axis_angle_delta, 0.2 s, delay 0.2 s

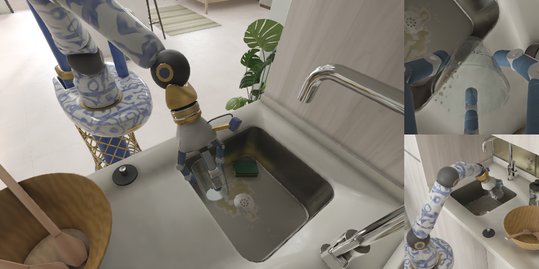R 648 47 303, 52 0 -85, 17 -98 10, 61, tips 0 -39 146, 33 19 146, -33 19 146. Camera 820 -145 710, -51 47 -72, 66 75 3

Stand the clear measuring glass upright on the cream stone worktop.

position: -2.6 -6.7 -1.1; rotation: 0.15 0.82 -0.56 18.1; gripper: 4.6; thumb: 0.0 1.4 -0.4; index: -1.6 -1.1 -0.5; middle: 1.5 -1.0 -0.5
